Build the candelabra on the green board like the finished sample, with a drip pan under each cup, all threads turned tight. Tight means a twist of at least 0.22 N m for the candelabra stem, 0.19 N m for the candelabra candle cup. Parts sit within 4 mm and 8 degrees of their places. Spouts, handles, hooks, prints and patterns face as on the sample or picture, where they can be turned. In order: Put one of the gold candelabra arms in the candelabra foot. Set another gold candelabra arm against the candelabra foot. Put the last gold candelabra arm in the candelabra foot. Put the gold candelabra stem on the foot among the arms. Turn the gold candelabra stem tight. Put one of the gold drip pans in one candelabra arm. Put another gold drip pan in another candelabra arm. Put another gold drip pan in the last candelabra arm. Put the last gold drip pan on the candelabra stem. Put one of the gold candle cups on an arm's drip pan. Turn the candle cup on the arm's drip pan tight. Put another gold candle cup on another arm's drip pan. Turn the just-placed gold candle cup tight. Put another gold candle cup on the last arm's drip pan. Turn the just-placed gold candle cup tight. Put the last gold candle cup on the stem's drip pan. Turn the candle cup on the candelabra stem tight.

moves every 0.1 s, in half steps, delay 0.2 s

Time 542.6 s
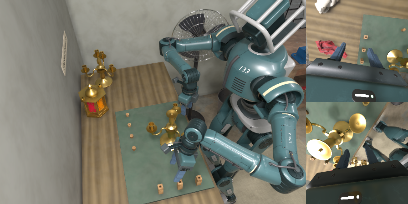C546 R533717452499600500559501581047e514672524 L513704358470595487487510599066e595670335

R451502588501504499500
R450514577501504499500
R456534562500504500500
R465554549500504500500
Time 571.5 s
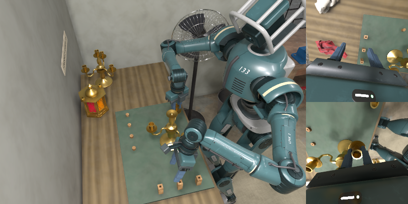C546 R523727460500600499582501557027e517685534 L513704358470595487487510599066e595670335

hold
hold
hold
R500500500500492500500
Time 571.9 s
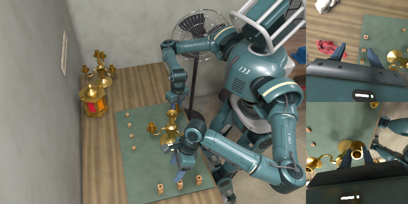C546 R523727460499600498583501556037e517685534 L513704358470595487487510599066e595670335

R500498500500454500500
R500498500500412503500
R500500500500394503500
R500500500501390501500
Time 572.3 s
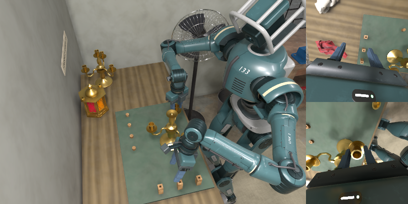C546 R523727460500600498567501574039e517684534 L513704358470595487487510599066e595670335

R499500499501390501500
R500500500500388503500
R500500500500388503500
R500500500500390503500
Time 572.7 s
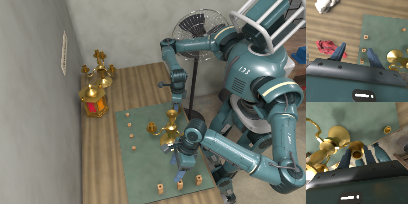C546 R523727460500600499503501600039e517683534 L513704358470595487487510599066e595670335

R500500500501390501500
R500500500501390501500
R500500500499388501500
R500500500499388501500
